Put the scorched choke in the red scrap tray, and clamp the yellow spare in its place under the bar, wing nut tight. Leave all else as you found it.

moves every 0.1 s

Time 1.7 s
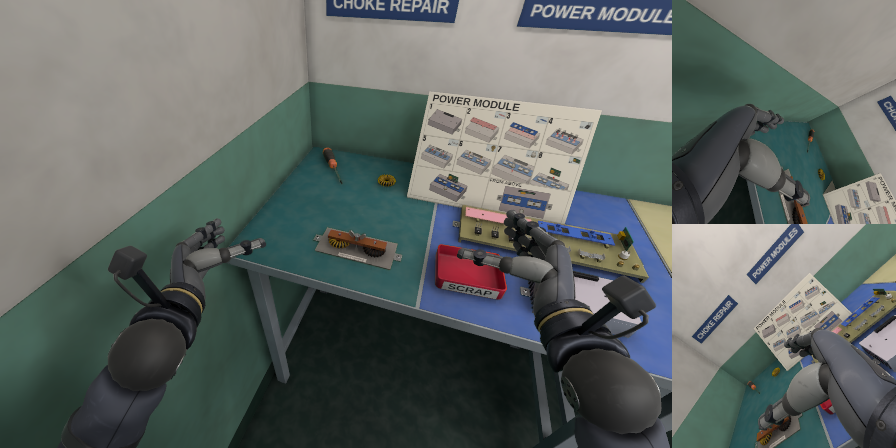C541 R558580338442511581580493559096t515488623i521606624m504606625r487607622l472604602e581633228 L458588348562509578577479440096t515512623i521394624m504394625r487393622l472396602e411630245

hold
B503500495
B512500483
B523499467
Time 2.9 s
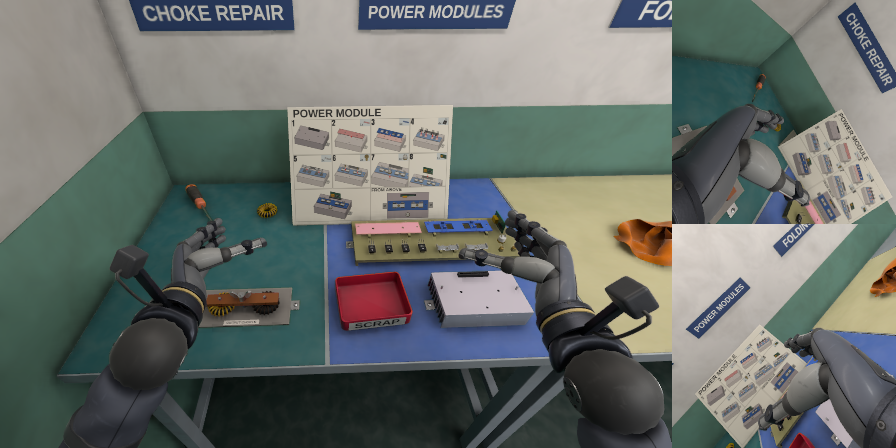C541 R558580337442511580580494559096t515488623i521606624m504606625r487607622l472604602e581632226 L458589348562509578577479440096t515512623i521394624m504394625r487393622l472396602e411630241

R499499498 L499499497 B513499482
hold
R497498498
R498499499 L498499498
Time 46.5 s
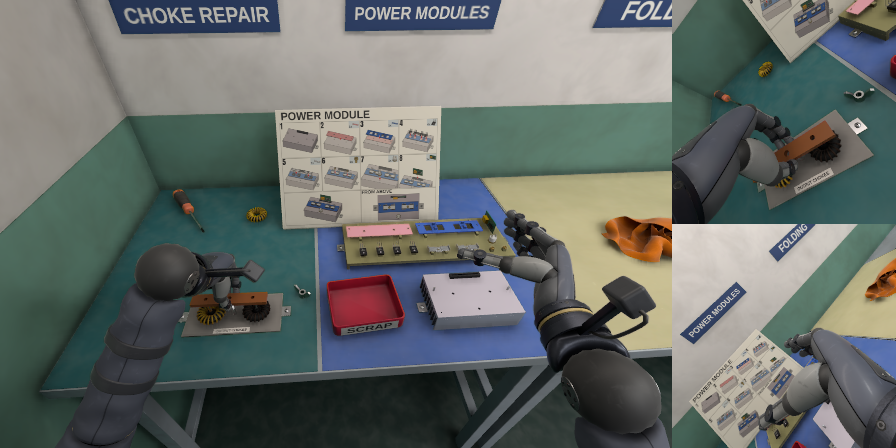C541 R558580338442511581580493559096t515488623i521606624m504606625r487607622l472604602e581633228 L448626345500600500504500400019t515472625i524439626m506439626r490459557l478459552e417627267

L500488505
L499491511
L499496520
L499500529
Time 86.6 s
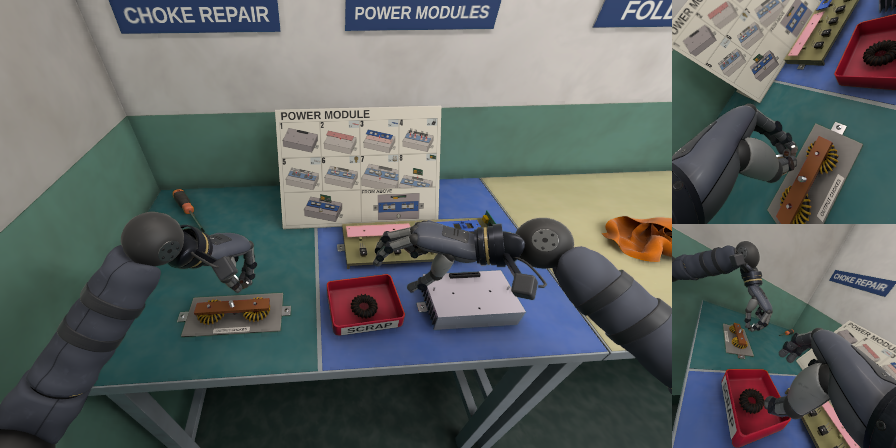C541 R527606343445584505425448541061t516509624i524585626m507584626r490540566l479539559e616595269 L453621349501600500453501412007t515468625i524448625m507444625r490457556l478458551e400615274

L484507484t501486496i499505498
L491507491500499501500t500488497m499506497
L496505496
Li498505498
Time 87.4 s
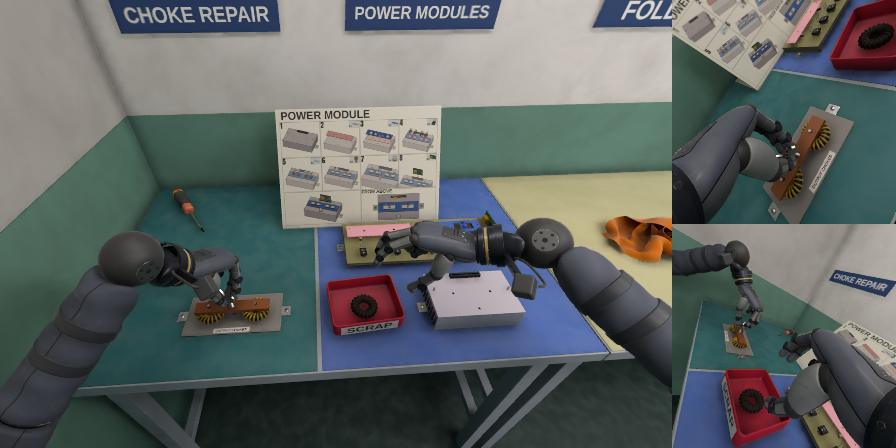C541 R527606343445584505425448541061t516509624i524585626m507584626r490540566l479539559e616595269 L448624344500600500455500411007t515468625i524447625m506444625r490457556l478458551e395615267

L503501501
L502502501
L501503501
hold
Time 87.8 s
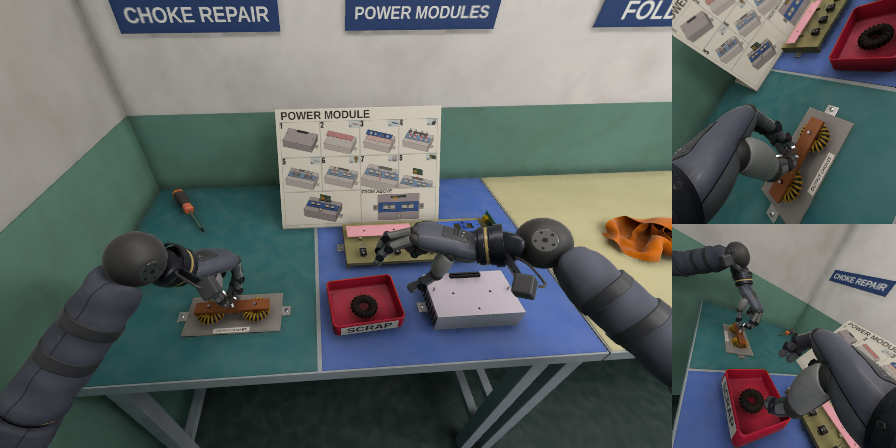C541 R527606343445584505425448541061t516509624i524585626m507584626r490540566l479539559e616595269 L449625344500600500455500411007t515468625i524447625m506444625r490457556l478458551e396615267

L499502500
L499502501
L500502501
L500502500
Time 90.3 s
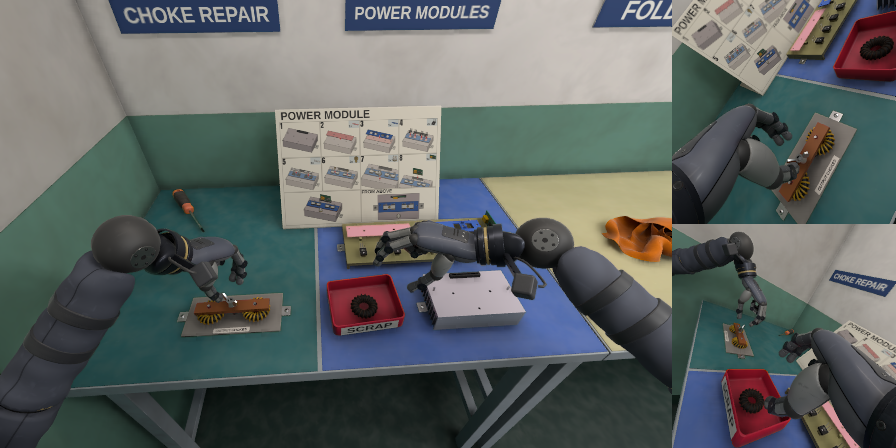C541 R527606343445584505425448541061t516509624i524585626m507584626r490540566l479539559e616595269 L449618345500600500455500411033t515477624i524430625m507430625r490459564l478461557e396613272

Ll501500502
hold
Lt515494500i501489501m500495502r500501501l500500501
Lt540474492i502466497m500477504r500503515l500502505
Lt550455477i502446486m499444496r496477547l497494529
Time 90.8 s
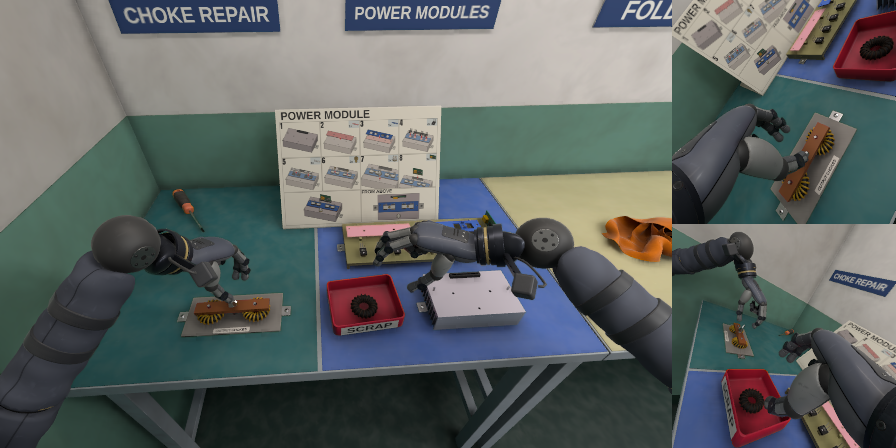C541 R527606343445584505425448541061t516509624i524585626m507584626r490540566l479539559e616595269 L449618345500600500455500411038t544463622i526407625m507414629r490462575l479462562e396613272

Lt535441461i502443474m498430479r491426549l488459545
Lt501440455i500465478m498448477r493396512l476425525
Lt489461470i500483485m498473480r496420484l483428500
Lt492486489i499497497m499496496r501473487l496456483
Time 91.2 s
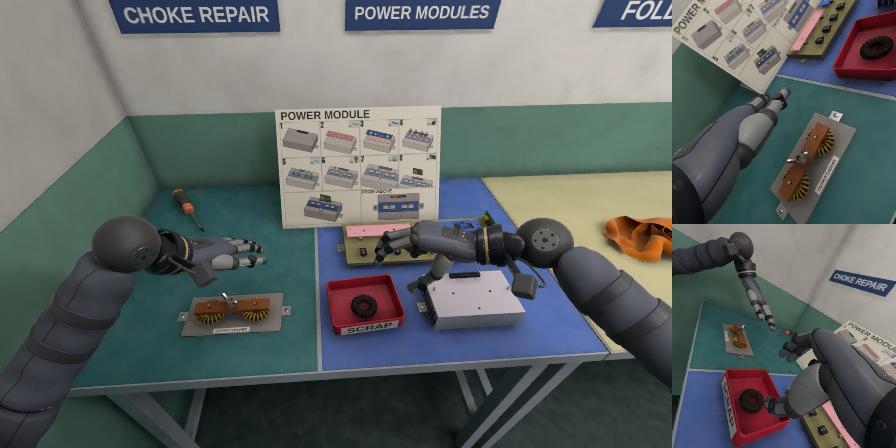C541 R527606343445584505425448541061t516509624i524585626m507584626r490540566l479539559e616595269 L449618345500600500455500411028t561398574i526360600m504350606r482360603l458387595e396613271

Lt498502503i497506507m499509507r501498498l500485489
Lt498516511i491538525m499547521r501522513l502503502
Lt487529514i491569527m500589501r504570510l507540515
Lt475540508i494574515m502588467r506592475l515574497
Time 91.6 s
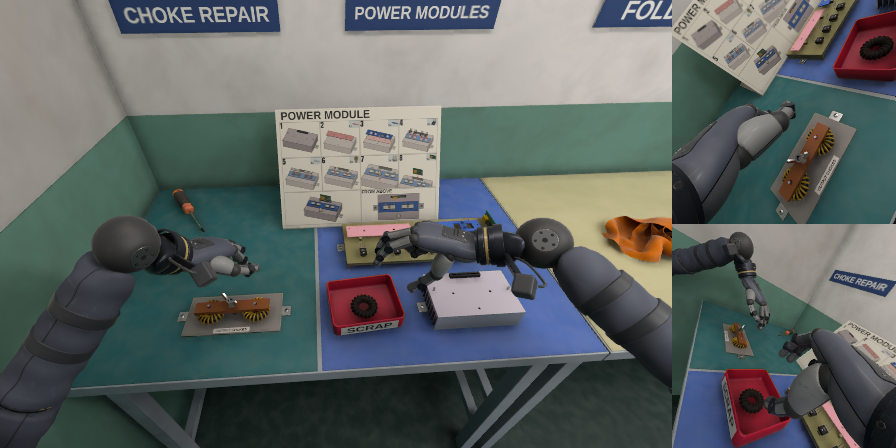C541 R527606343445584505425448541061t516509624i524585626m507584626r490540566l479539559e616595269 L449618345500600500455500411000t552419588i516410628m503424621r485412619l465406603e396613271

Lt466543495i499555501m503555452r506570451l516569467
Lt477527492i502528496m502517468r503527455l504539458
Lt488515495i501511498l505509475
Lt495505498m500501494r500500494l504500493
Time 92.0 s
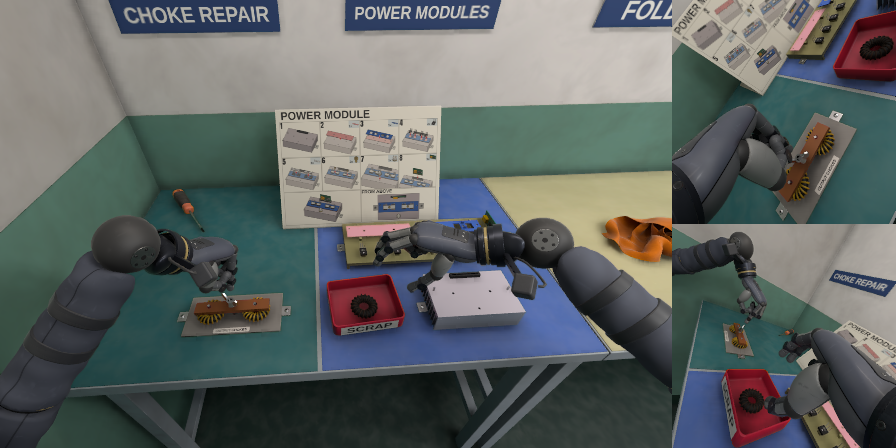C541 R527606343445584505425448541061t516509624i524585626m507584626r490540566l479539559e616595269 L449618345500600500455500411000t524454582i517450625m506457578r490460568l476462563e396613271

Li500503499m500500496r500500497l502499496
Lt497501499l501499497e510508499
Lt499501499e519514499
Lt499500499e520514499
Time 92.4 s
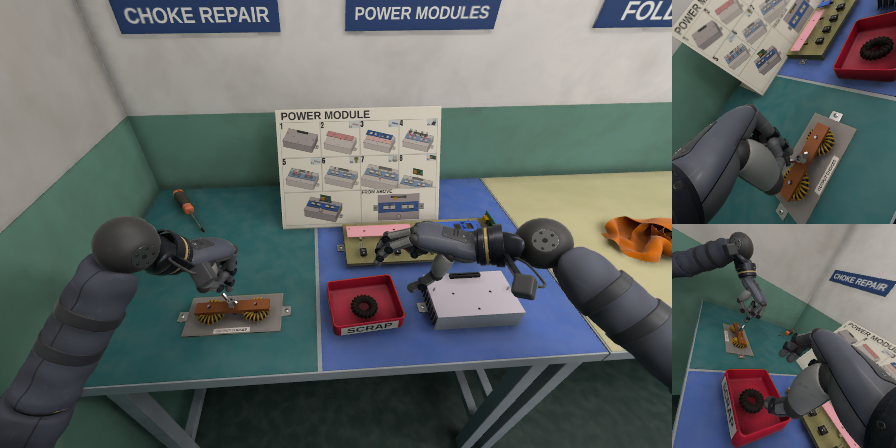C541 R527606343446584505425448541061t516509624i524585626m507584626r490540566l479539559e616595269 L449618345500600500455500411000t522456581i517453624m506457575r490460566l478461560e400616271

hold
Li500499500
hold
hold
hold
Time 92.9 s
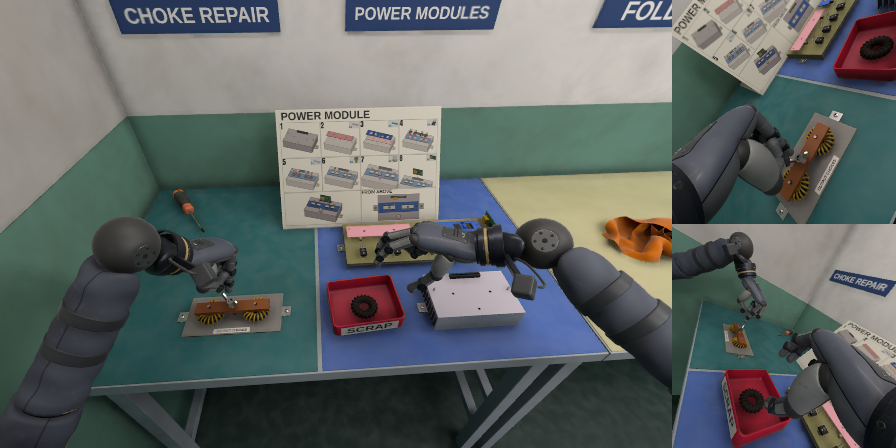C541 R527606343446584505425448541061t516509624i524585626m507584626r490540566l479539559e616595269 L449618345500600500455500411000t521456580i518454624m506457575r490460566l478461560e402618271

L499501498503500498500i500498501
L497502497506500497500
L494503494510500495500
L492504492513499493500
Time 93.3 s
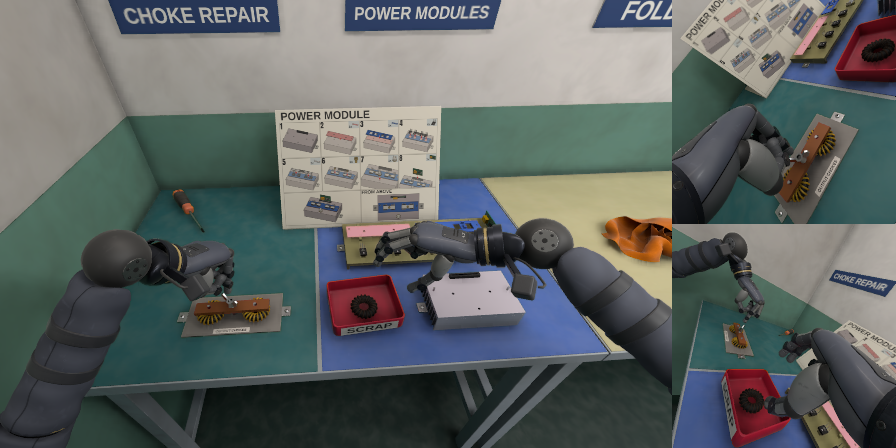C541 R527606343445584505425448541061t516509624i524585626m507584626r490540566l479539559e616595269 L448619344505600508455510411000t521456580i518452625m506457575r490460566l478461560e401620264

L492505491515499493500
L492506491515500493500e504512453
L493507493513500494500
L494509495510500495500
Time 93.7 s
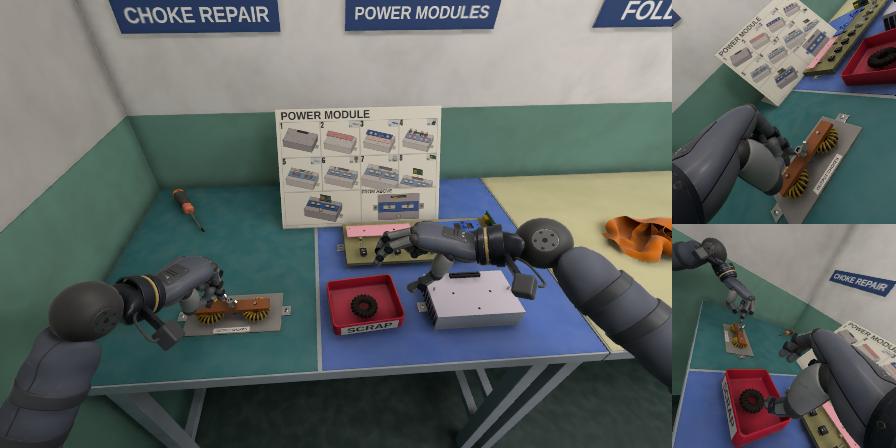C541 R527606343445584505425448541061t516509624i524585626m507584626r490540566l479539559e616595269 L445621341515595529458533415000t521455580i518452625m506457575r490460566l478461560e402625244

L496512497506500497500
L498514498
L500511500
L500508501
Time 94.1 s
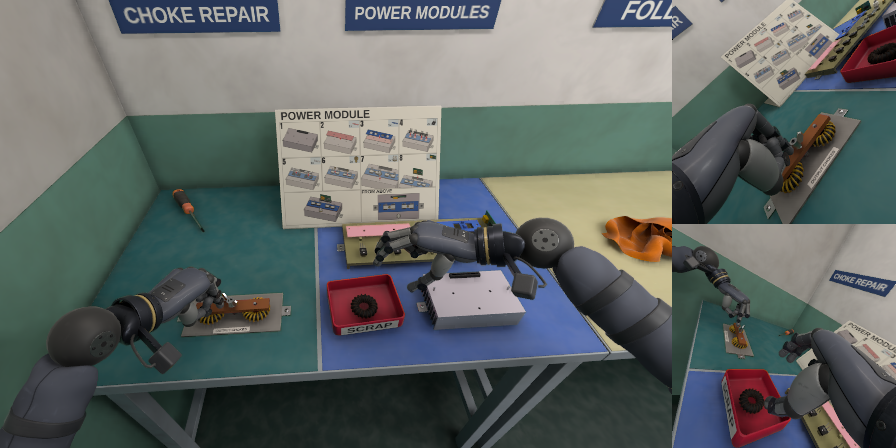C541 R527606343445584505425448541061t516509624i524585626m507584626r490540566l479539559e616595269 L444626340517592534459538417000t521455580i518452625m506457575r490460566l478461560e403626237

L499504505
L497501509
L498500512
L500500514
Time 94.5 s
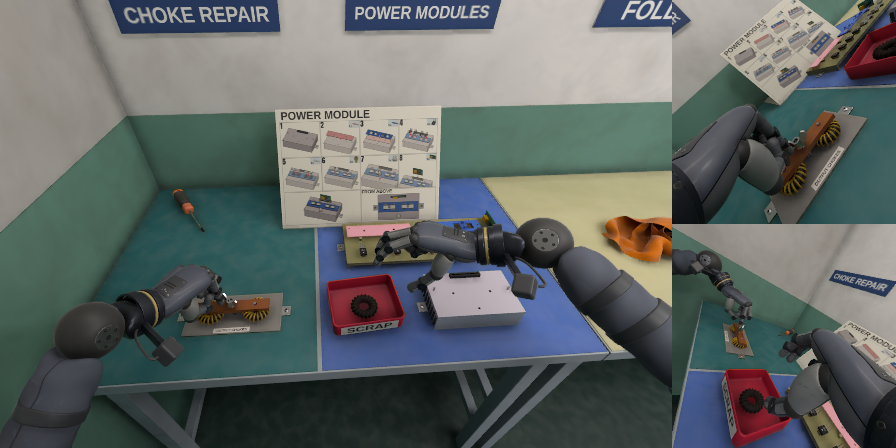C541 R527606343446584505425448541061t516509624i524585626m507584626r490540566l479539559e616595269 L443627344517592534459538417000t521455580i518452625m506457575r490460566l478461560e403626239

L504500514
L507500514i499496501
L511501511
L514500506i499496501
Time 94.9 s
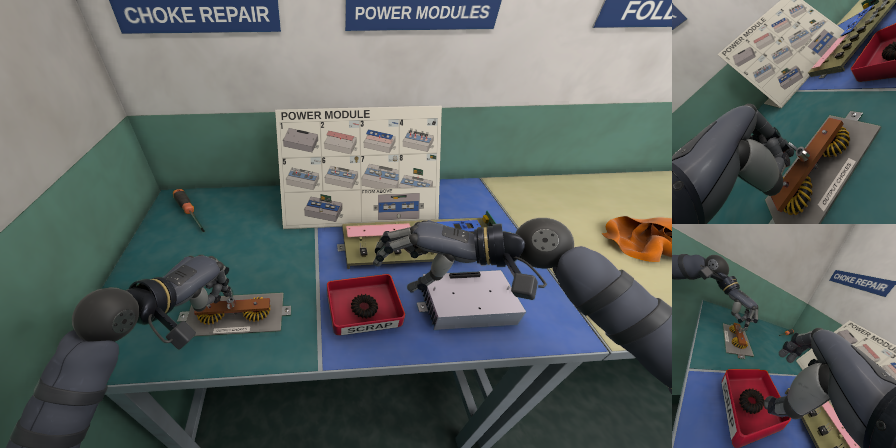C541 R527606343446584505425448541061t516509624i524585626m507584626r490540566l479539559e616595269 L445627349517592534459538417000t521456580i518455624m506457575r490460566l478461560e405627245

L516500496i499496501
L516500487
L512501480i499496501
L504500476i499496501
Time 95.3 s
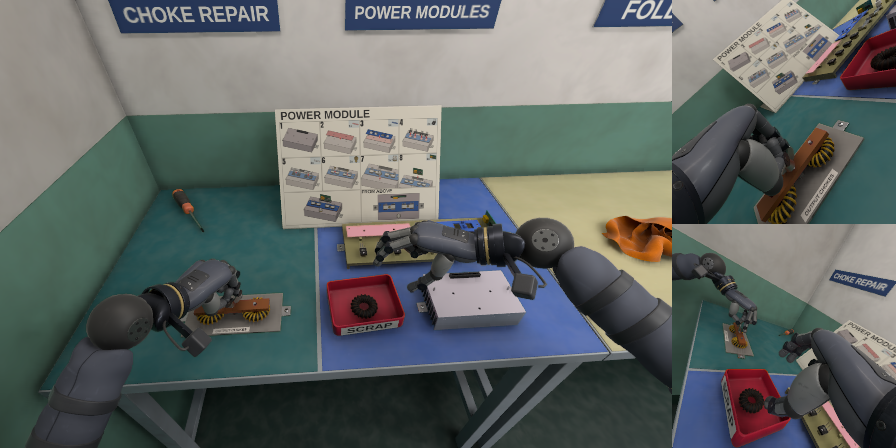C541 R527606343445584505425448541061t516509624i524585626m507584626r490540566l479539559e616595269 L451627345517592534459538417000t521456580i517452624m506457575r490460566l478461560e408628243

L495501477i499496501e498498476
L488501483i499497501
L482501494
L480500505i500501500
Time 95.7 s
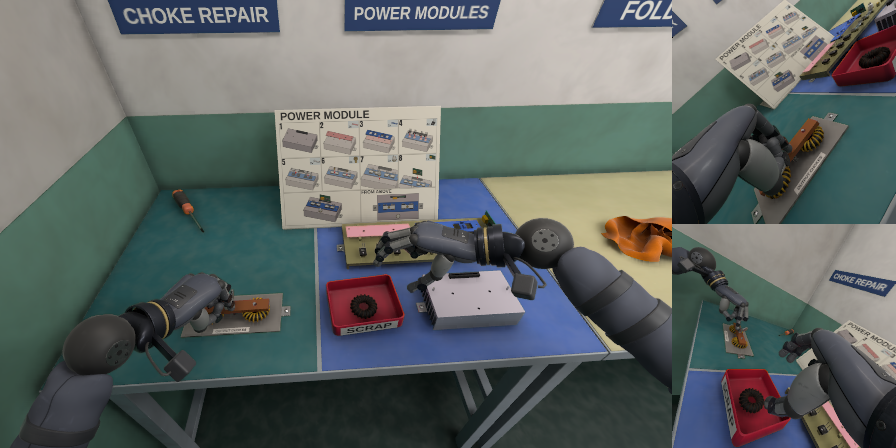C541 R527606343445584505425448541061t516509624i524585626m507584626r490540566l479539559e616595269 L448628339518592534459538417000t521455580i516447626m506457575r490460566l478461560e405627235

L483500516
L489500524i500502499
L499500525
L508500521
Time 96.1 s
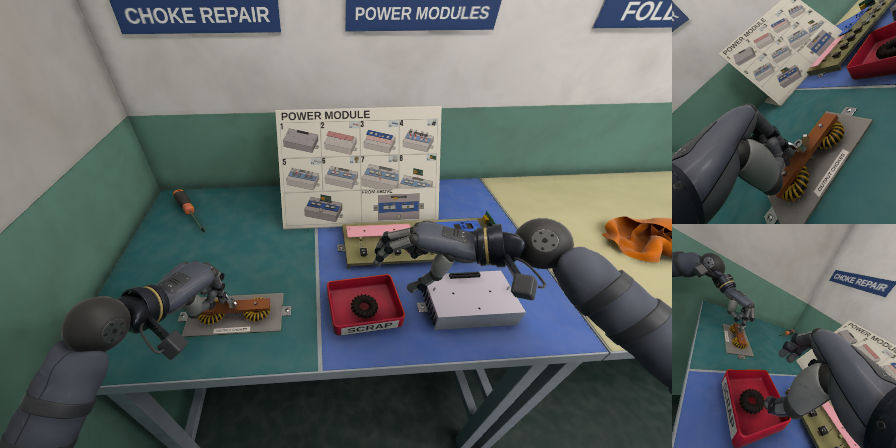C541 R527606343446584505425448541061t516509624i524585626m507584626r490540566l479539559e616595269 L444628346518592534459538417000t521455580i518456623m506457575r490460566l478461560e403626243

L516501511
L520500500i499495502
L517499489i499494502
L513500481
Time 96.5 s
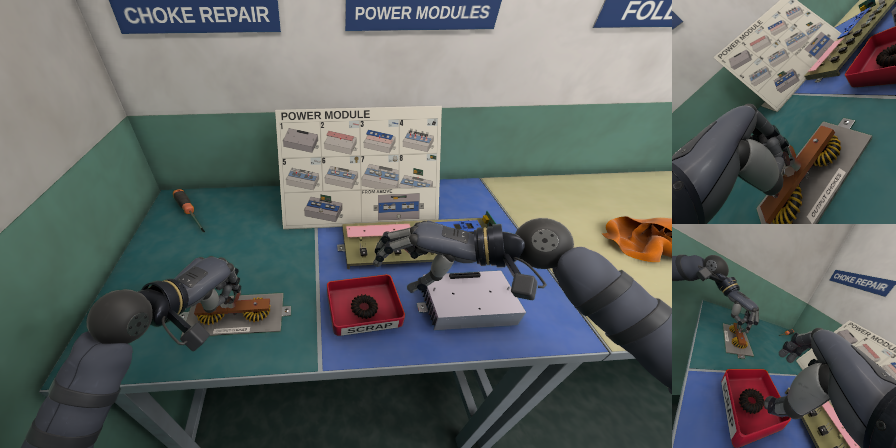C541 R527606343446584505425448541061t516509624i524585626m507584626r490540566l479539559e616595269 L450628347517592534459538417000t521455580i517450625m506457575r490460566l478461560e407628245

L505500477i499497501
L496500477i500501500e498499476
L488500483
L483500492
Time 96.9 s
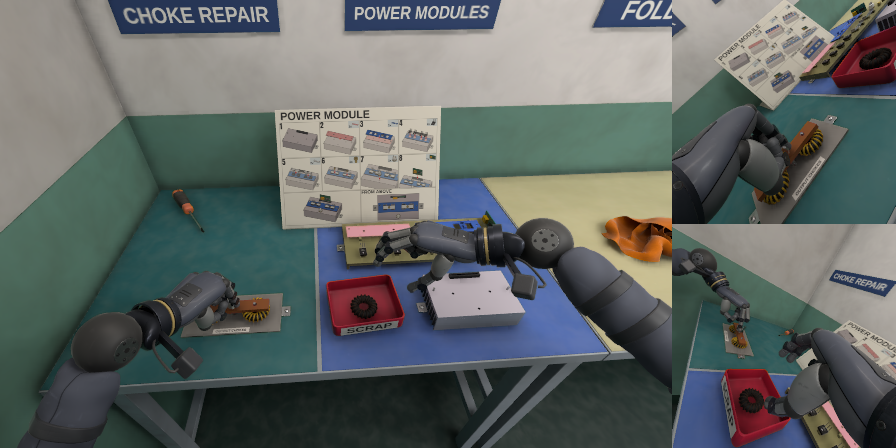C541 R527606343445584505425448541061t516509624i524585626m507584626r490540566l479539559e616595269 L450628340517592534459538417000t521455580i516443627m506457575r490460566l478461560e406627236

L481501505i501506498
L480501516i500507498
L487501523i500505498
L496500526i500503499
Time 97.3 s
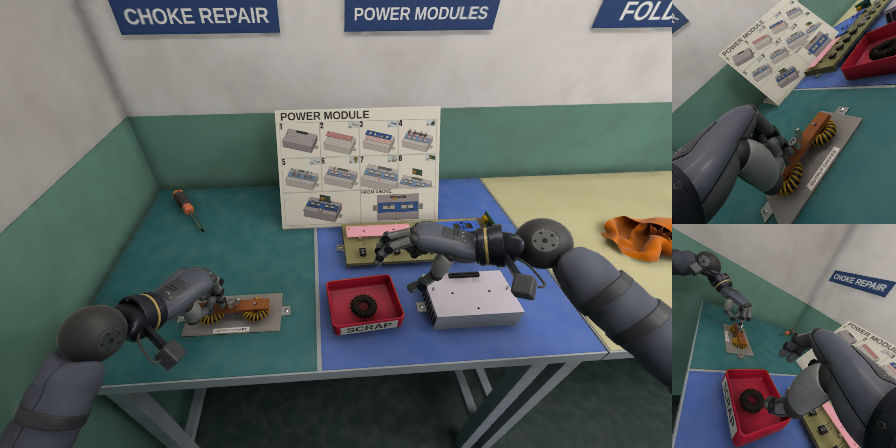C541 R527606343445584505425448541061t516509624i524585626m507584626r490540566l479539559e616595270 L444628343518592534459538417000t521455580i518454624m506457575r490460566l478461560e402625240

L507500520i500503499
L514500511
L511501505i499497501
L505501502i499497501
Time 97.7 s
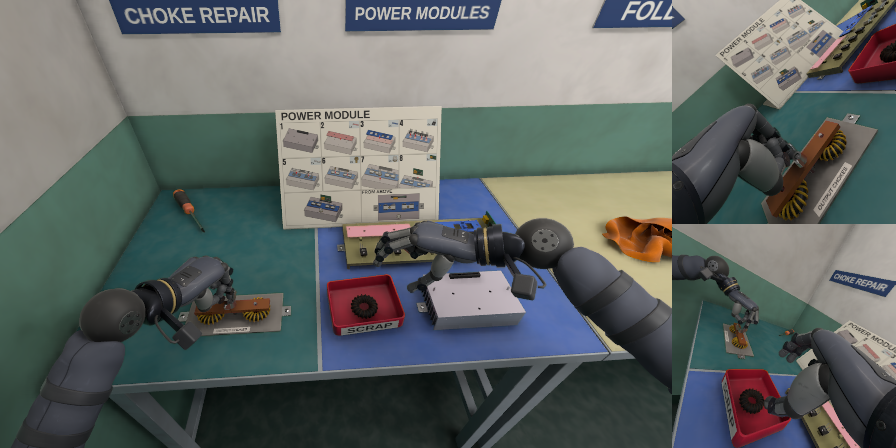C541 R527606343445584505425448541061t516509624i524585626m507584626r490540566l479539559e616595269 L447628349517592534459538417000t521456580i519460621m506457575r490460566l478461560e405627246

Li499496502
Li498493503
L503500500i498494502
L509500496500499500500i498493502
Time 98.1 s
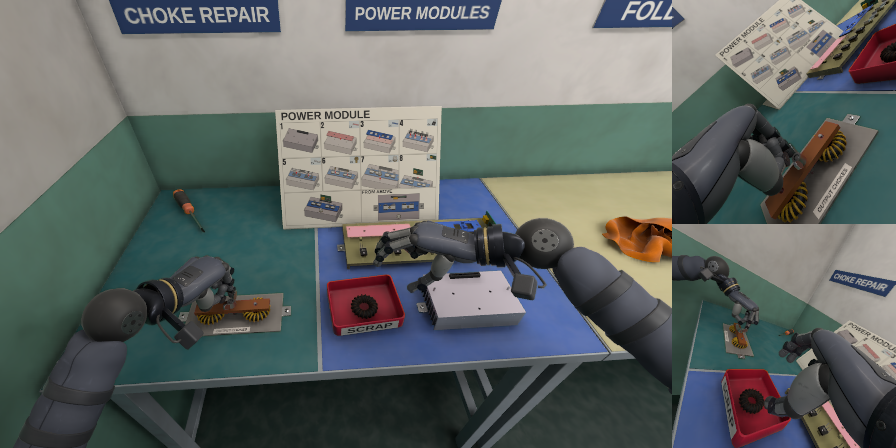C541 R527606343446584505425448541061t516509624i524585626m507584626r490540566l479539559e616595269 L447628349517592534459538417000t521456580i518456623m506457575r490460566l478461560e405627246

L514500491i498493502
L513500484500499500500i498493502
L507500477500499500500i498493501
L498500477500499500500i499495501
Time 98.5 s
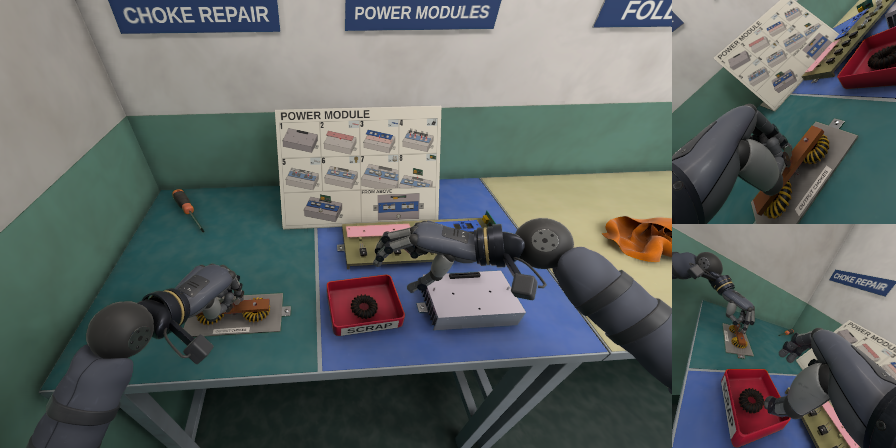C541 R527606343446584505425448541061t516509624i524585626m507584626r490540566l479539559e616595269 L451628344517592534460538417000t521455580i516447626m506457575r490460566l478461560e408628240

L490500482500499500500i500503499
L484500492500499500500i501511497
L480500503500498500500i502515496
L479500515i502515496e495498509
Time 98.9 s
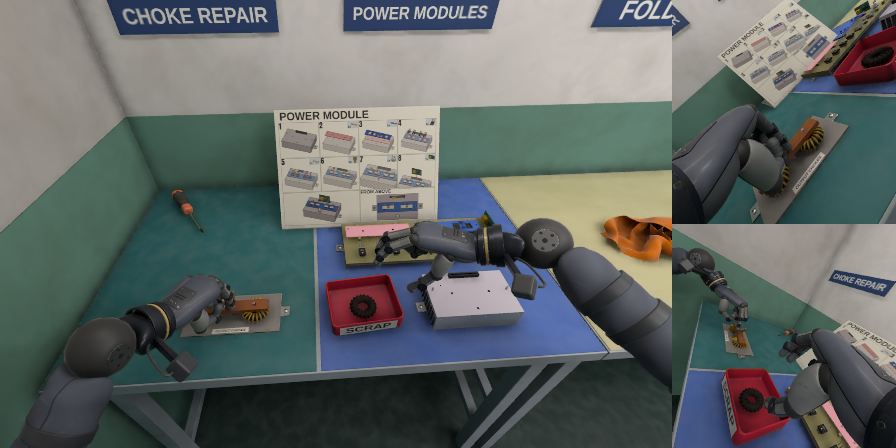C541 R527606343445584505425448541061t516509624i524585626m507584626r490540566l479539559e615595269 L448628339518592534461539416000t521455580i516445626m506457575r490460566l478461560e404626235

R497500501 L484501522500498501500i500503499
L495501524500498501500i500502499
L507500522i500499500
L515500513500499500500i499498501
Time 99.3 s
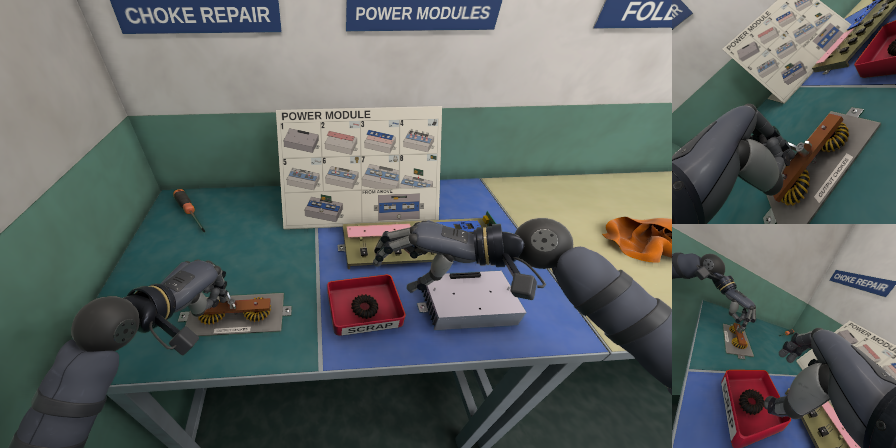C541 R527606343446584505425448541061t516509624i524585626m507584626r490540566l479539559e616595269 L445628348515592535463538415000t521455580i519460621m506457575r490460566l478461560e406627243

R501500500 L519501503500498500500
L518501491
L516500482500499500500
L509500477500499500500
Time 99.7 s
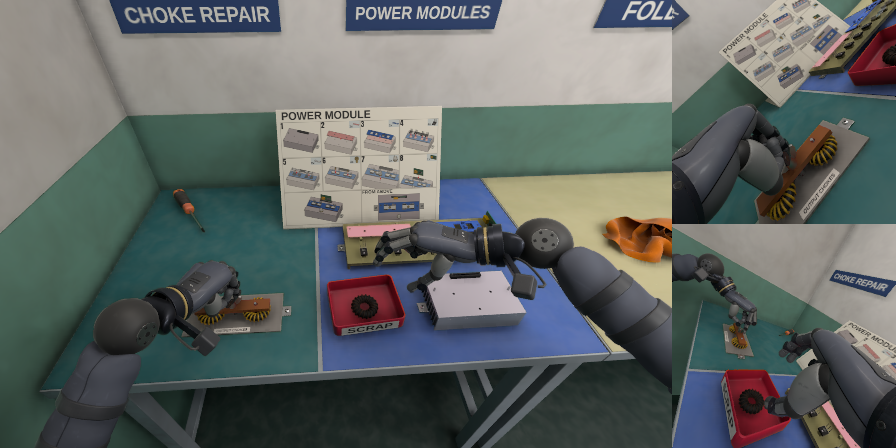C541 R527606343446584505425448541061t516509624i524585626m507584626r490540566l479539559e616595269 L451629346514592535465538414000t521455580i517454624m506457575r490460566l478461560e411629242

L501500476500499499500
L491500481500499499500i500504498
L483500490500499500500
L481501502
